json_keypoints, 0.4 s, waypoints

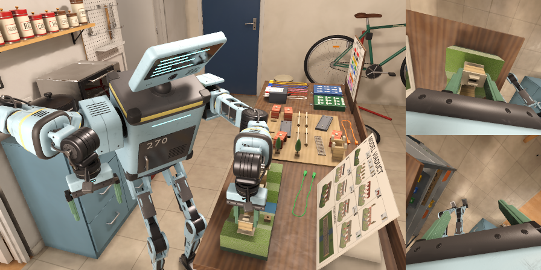R 411 -369 216, 0 0 -100, 0 -100 0, 110. L 616 7 113, 0 1 -100, -78 -62 -1, 46. Base. Camera 1127 -442 788, -75 45 -48, 54 84 -5
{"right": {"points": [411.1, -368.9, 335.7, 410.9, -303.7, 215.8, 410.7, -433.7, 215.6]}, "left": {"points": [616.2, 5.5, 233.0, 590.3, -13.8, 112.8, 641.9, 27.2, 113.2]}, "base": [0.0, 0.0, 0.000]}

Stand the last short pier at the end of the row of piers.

{"right": {"points": [410.8, -369.3, 335.5, 410.6, -304.1, 215.6, 410.4, -434.1, 215.4]}, "left": {"points": [615.7, 7.6, 222.5, 593.5, -8.5, 102.3, 637.3, 26.3, 102.6]}, "base": [-0.1, 0.1, 0.000]}
